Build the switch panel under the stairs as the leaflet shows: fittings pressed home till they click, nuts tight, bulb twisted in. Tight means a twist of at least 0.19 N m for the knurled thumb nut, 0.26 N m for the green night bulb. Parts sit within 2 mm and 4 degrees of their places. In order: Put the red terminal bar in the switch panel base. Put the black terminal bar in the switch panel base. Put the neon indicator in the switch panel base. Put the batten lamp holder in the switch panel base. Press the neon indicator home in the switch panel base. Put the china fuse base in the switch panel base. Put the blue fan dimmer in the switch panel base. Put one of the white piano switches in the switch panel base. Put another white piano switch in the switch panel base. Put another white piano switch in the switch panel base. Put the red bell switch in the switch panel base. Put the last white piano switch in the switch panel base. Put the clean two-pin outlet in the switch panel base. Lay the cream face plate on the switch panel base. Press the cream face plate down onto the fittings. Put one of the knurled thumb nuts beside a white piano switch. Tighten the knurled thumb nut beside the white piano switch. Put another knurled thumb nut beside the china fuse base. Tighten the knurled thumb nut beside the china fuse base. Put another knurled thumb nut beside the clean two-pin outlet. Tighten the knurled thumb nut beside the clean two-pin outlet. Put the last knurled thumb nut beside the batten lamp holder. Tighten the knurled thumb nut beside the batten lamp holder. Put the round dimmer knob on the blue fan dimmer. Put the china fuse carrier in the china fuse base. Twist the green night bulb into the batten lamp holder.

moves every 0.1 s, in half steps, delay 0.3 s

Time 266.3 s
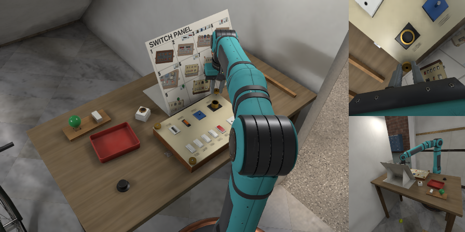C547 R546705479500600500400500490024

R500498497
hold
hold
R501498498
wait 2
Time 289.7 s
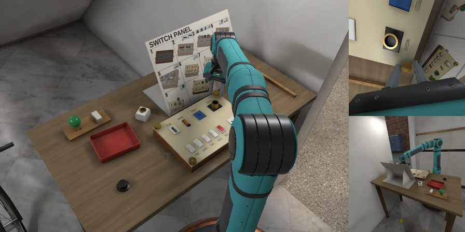C547 R546707479500600500402500519034

R500496497502588501500
R500498497500622500500
R500498497500632500500
R500498497500634500500
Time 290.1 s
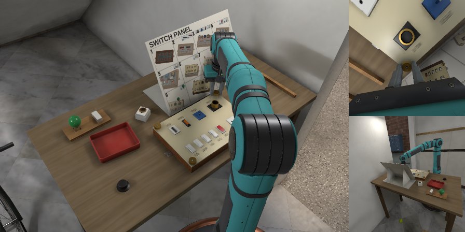C547 R546707479500600500400500504024

R500498497500634500500
R500498497500634500500
R500498497500634500500
R500498497500634500500
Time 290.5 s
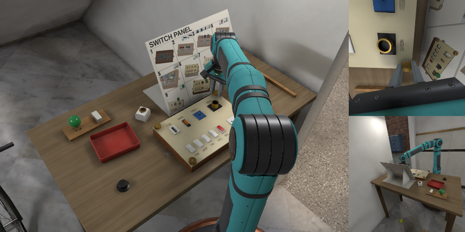C547 R546707479500600500433500574024

R498498499500634500500
R498498499500634500500
R498498499500632500500
R498498499502632501500
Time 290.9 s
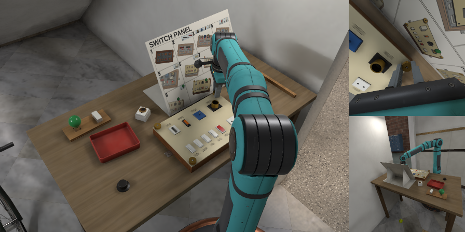C547 R546707478500600500498500600024

R498498499502634501500
R500498500502618501500
R500498500502576501500
R500498500502516501515
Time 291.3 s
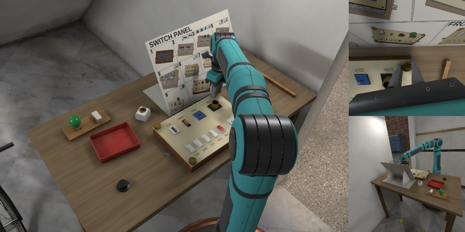C547 R546707478501600500578500563024

R500498500502450501510
R500498500500402500500
R500496497500376500500
R500496497500368500500
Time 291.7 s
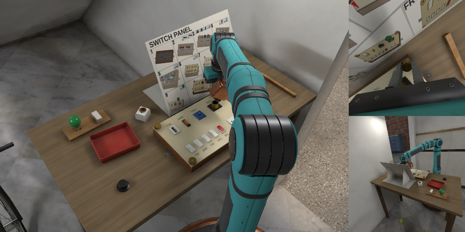C547 R546707478500600500596500527031

R500496497500366500500
R500498497501366498500
R500498497501366498500
R500498497500368500500
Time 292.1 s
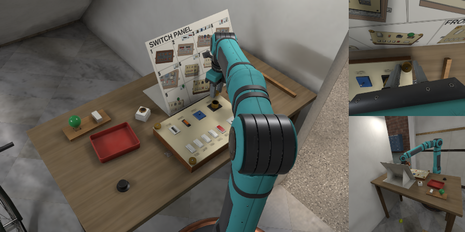C547 R546707479500600500551500586034

R501496498500368500500
R501496498500368500500
R501496496502366501500
R501498496502366501500
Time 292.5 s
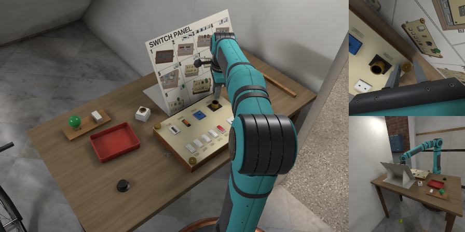C547 R546707479500600499472501596034

R501498496502366501500
R501498498501368498500
R500496497501396498500
R500496497502440501481
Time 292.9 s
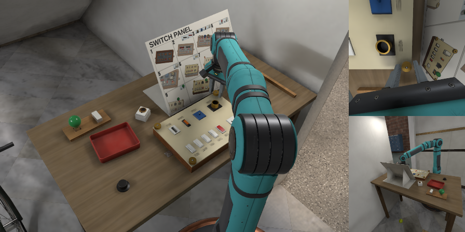C547 R546707479500600500411500545034

R500498497502506501500
R501498498502568501500
R501498498500610500500
R501498498500628500500
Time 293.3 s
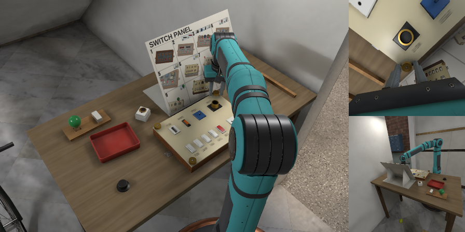C547 R546707479500600500400500492025

R501498498500634500500
R501498498500634500500
R501498498500634500500
R500498497500632500500
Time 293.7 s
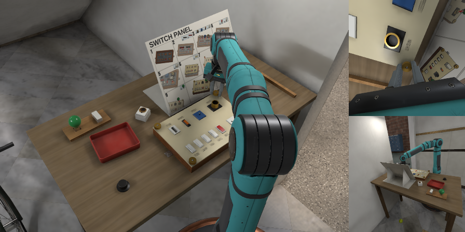C547 R546707478500600500415500552024

R500498497500632500500
R500498497500632500500
R501498498500634500500
R501498498502634501500
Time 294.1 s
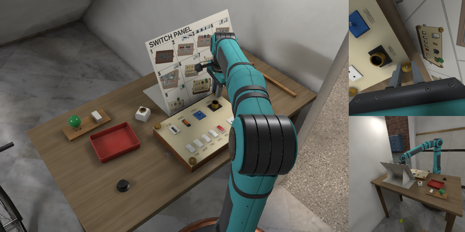C547 R546707478500600500480500598024

R501498498502634501500
R501498498500632500500
R501498498500628500500
R501498498500592500500
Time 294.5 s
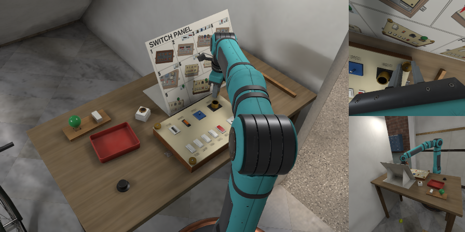C547 R546707478500600500549500587024

hold
hold
hold
R500498500502500501500
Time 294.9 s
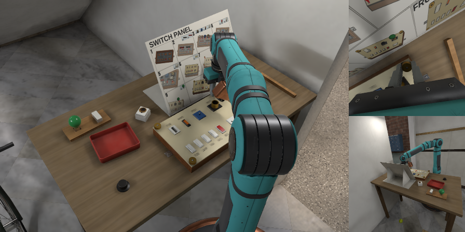C547 R546707478500600500596500527024

hold
hold
R500498497500500500500
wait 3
R501498498500454500515
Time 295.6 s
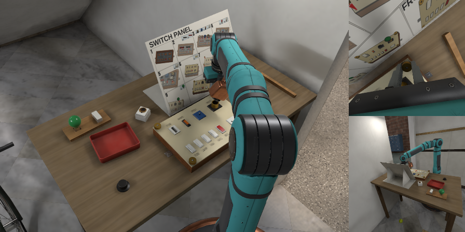C547 R546707478500600500597500524024

R501498498500410500510
R501498498500378500500
R500496497500370500500
R500496497500368500500
R500496497501368498500
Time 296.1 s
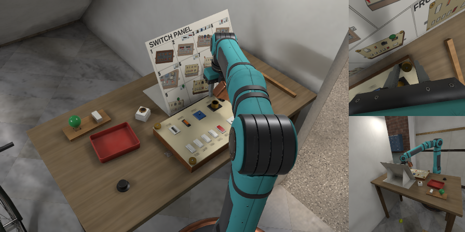C547 R546707479500600500585500553034

R501498498501368498500
R500498497501370498500
R500498497500398500500
R500496497502440501481
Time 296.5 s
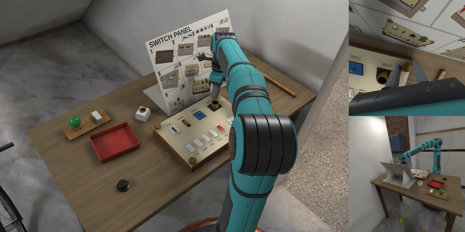C547 R546707479500600500520500598034

R501496498502504501500
R501496498502566501500
R501496498500610500500
R501498498500628500500
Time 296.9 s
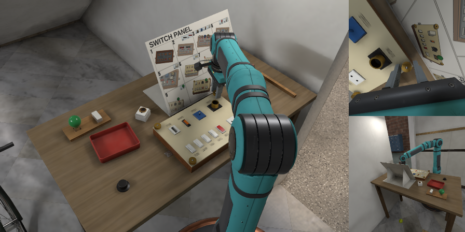C547 R546707478500600500466500594024

R501498498500634500500
R501498498500634500500
R501498498500634500500
R501498498500632500500
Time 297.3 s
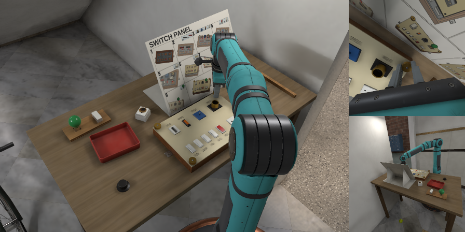C547 R546707478500600500526500596024

R501498498500620500500
R501498498500580500500
hold
hold
